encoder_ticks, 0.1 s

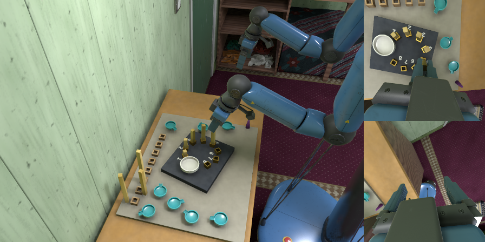R joints -2 10 103 0 -103 2, 523 -200 153, 17 0 -98, 0 -100 0, 94. L joints 5 -4 114 2 -90 -5, 478 244 136, 35 0 -94, -1 -100 0, 12. Torso joints 830. Camera 175 1003 935, 36 -63 -69, -88 -47 -3
2025,2159,3223,2046,876,2068,94,2105,2001,3350,2067,1024,1990,12,830

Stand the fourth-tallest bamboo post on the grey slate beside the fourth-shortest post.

2024,2160,3222,2046,876,2069,94,2106,2005,3344,2070,1020,1989,27,830
